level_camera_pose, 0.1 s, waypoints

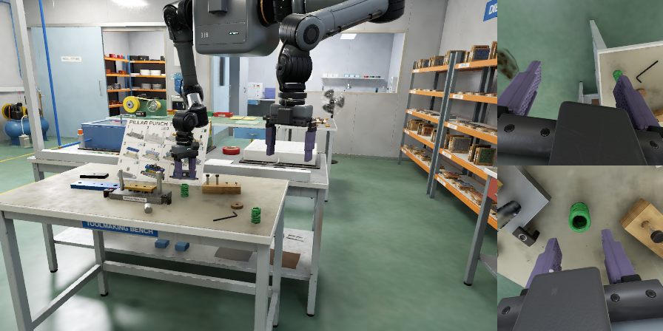R -241 367 1200, 0 100 0, 67 0 74, 53. L 107 177 784, 0 100 0, -85 0 52, 94. Base. Camera 463, 1 26 97, 100 -2 0
R440592550500600500567500574053 L527544446500600500415500552094 B500500500

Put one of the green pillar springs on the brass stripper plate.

R438598552500600499567501575053
